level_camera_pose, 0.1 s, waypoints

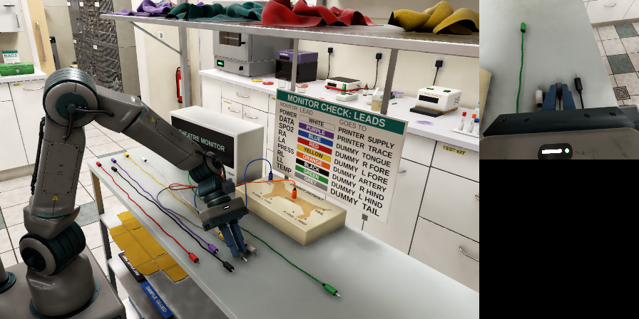R 4 552 708, 40 75 -54, -80 0 -60, 12. Base. Camera 1437, 0 40 92, 100 -1 0
R501638427540575446420500440012 B500500500

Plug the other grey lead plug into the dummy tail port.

R504634429525586456413500451000
